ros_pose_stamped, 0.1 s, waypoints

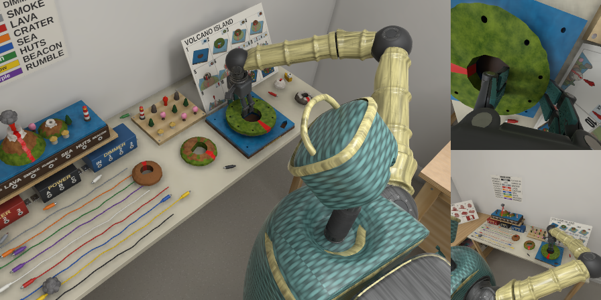R 768 -280 63, 3 -17 -99, 99 17 0, 68. Base. Camera -184 469 1204, 52 -39 -76, -53 -85 6
pose: {position: {x: 0.7682, y: -0.2797, z: 0.0633}, orientation: {x: 0.641, y: 0.763, z: -0.053, w: 0.067}}
gripper: {position: 0.0683}
base: {forward: 0.0000, left: 0.0000, turn_left: 0.000}

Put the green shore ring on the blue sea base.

pose: {position: {x: 0.7684, y: -0.2801, z: 0.0578}, orientation: {x: 0.641, y: 0.763, z: -0.054, w: 0.069}}
gripper: {position: 0.0619}
base: {forward: 0.0001, left: 0.0000, turn_left: 0.000}
